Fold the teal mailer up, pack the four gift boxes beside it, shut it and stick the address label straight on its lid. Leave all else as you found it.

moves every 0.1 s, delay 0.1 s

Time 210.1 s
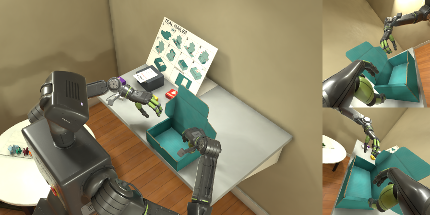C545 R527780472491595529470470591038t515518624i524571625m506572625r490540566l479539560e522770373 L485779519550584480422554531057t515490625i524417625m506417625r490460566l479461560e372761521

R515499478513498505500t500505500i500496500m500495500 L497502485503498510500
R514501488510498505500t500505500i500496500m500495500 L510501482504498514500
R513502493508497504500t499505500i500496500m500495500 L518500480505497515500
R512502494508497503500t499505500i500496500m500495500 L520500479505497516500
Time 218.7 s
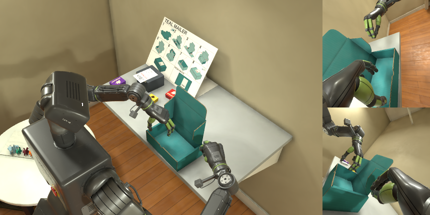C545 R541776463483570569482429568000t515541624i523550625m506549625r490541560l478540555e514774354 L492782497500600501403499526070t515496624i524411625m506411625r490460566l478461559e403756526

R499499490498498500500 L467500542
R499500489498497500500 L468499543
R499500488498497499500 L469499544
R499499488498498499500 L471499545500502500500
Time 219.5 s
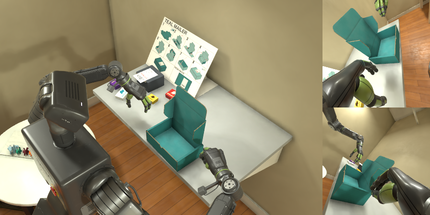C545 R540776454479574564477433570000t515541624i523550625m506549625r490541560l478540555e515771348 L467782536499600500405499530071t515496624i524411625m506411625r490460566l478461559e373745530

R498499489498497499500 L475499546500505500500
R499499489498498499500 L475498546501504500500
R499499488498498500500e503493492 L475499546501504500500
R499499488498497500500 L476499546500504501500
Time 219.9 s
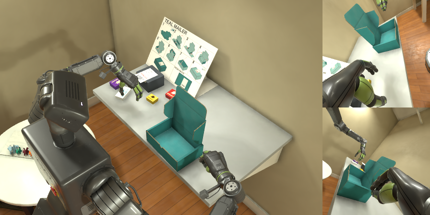C545 R540776449478576561474435572000t515541624i523550625m506549625r490541560l478540555e515769345 L456782557500600500407500537071t515496624i524411625m506411625r490460566l478461559e371743530

R499499489 L476499546500504501500
R499499489498498499500 L477500545501505500500
R499499488498497499500 L479508539501504500500
R499499489 L483516530501503501500
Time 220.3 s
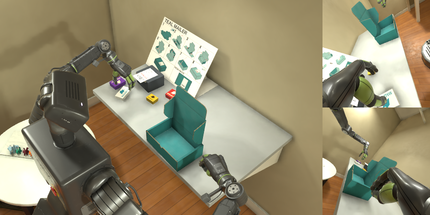C545 R539776444477578558470438572000t515541624i523550625m506549625r490541560l478540555e516766341 L446783577500600500410500543071t515496624i524411625m506411625r490460566l478461559e379741532

R499499493499499500500 L490512517
hold
R500499498
hold
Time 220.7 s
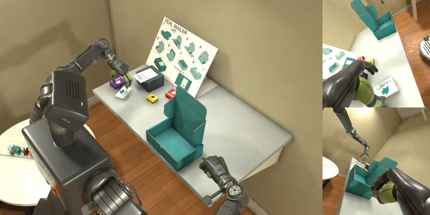C545 R539776442476579557469439573000t515541624i523550625m506549625r490541560l478540555e516765340 L443787584500600500411500545071t515496624i524411625m506411625r490460566l478461559e387740533

hold
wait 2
R500500498 L499498498
hold
R499499498
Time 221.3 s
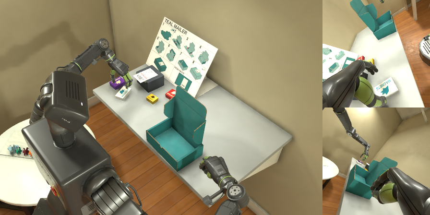C545 R539777442476579557469439573000t515541624i523550625m506549625r490541560l478540555e516765340 L443787584499600501411499545071t515496624i524411625m506411625r490460566l478461559e386740533

hold
hold
L500520499
L500541499499500499500
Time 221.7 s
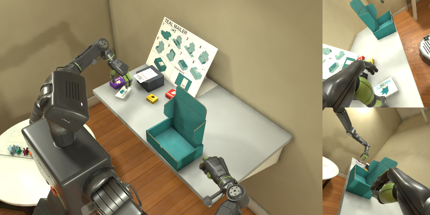C545 R539776442476579557469439573000t515541624i523550625m506549625r490541560l478540555e516765339 L443787584499600501411499545071t515496624i524411625m506411625r490460566l478461559e386740533

L500544499
L500534499
L499519499
hold
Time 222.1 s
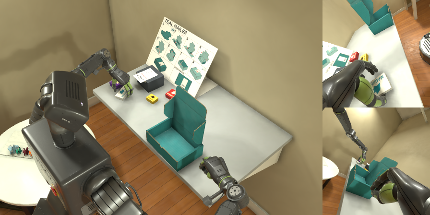C545 R539777442476579556469439573000t515541624i523550625m506549625r490541560l478540555e516765340 L443804584500600499411501545071t515496624i524411625m506411625r490460566l478461559e392746532

hold
hold
Lt500493500i500506500m500506500
Lt500487500i500512500m500512500
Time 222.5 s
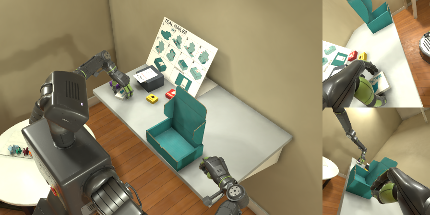C545 R539776442476579557469439573000t515541624i523550625m506549625r490541560l478540555e516765339 L443806584500600500411500545071t515496624i524411625m506411625r490460566l478461559e392746532

Li500512500m500512500
Lt500489500i500512500m500512500
Lt500491500i500505500m500505500
Lt500498500i500501500m500501500
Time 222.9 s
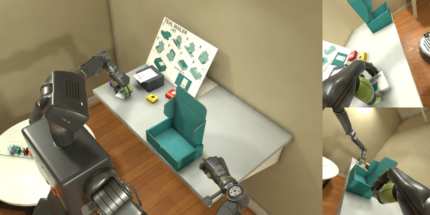C545 R539777442476579557469439573000t515541624i523550625m506549625r490541560l478540555e516765339 L443806584500600500411500545047t515485624i524423625m506423626r490460566l478461559e392746532

Lt501490498i499503499m500504498r500499498l501500498
Lt502482496i499508498m500508497r500500497
Lt502481496i499509498m500509497l501500497
Lt501480496i499511498m499511497r500500497
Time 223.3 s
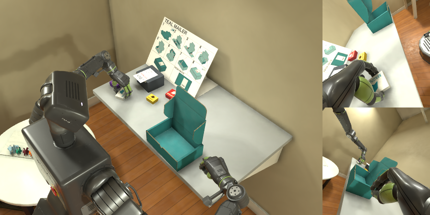C545 R539776442476579557469439573000t515541624i523550625m506549625r490541560l478540555e516765339 L443806584500600500411500545045t515483624i523423625m507423625r490460564l479461558e392746532

Lr500500497l501500498
Lr500500497l501500498
Lr500500497l500500498
L499495499
L500476499r500499497l500500498e491490503
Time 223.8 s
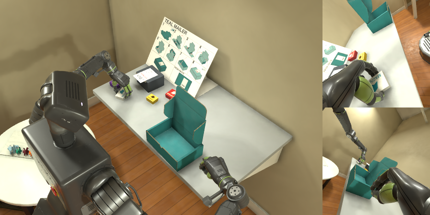C545 R539776442476579557469439573000t515541624i523550625m506549625r490541560l478540555e516765339 L443806584500600500411500545044t515483624i523424625m506424625r490460561l479461555e392746532

L500455498
L503447492500497500500
L508452484500493500500i500511499r499499498l500499499
L513468474500488500500
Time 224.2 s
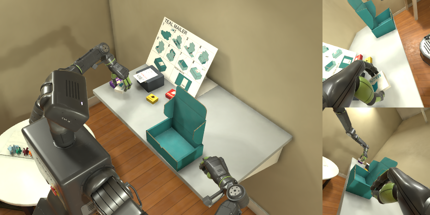C545 R539777442476579557469439573000t515541624i523550625m506549625r490541560l478540555e516765339 L443790583500600500410500543044t515483624i523424625m506424625r490459558l479461553e385741533

L518484465500484500500
L520493459500482499500t500480496r500498499l500499499
L521497457500482499500e471495493
L521498456499481499500
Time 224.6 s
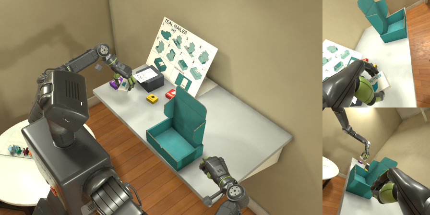C545 R539776442476579557469439573000t515541624i523550625m506549625r490541560l478540555e516765340 L450781569499600501402499522044t515483624i524424625m506424625r490458556l478459552e370741530

L521499457499481499500
L522499458500481499500
L522499458500481500500
L521498457499481500500
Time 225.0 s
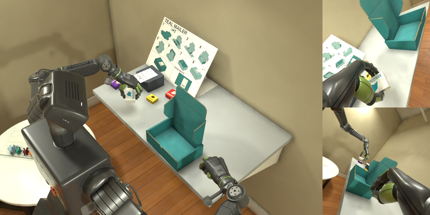C545 R539776442476579557469439573000t515541624i523550625m506549625r490541560l478540555e516765340 L460782550500600501400500494044t514483624i524424625m506424625r490457556l478459551e364739529

L521499457499481500500
L521499458500481500500
L521499459500481500500
L522499457500482500500
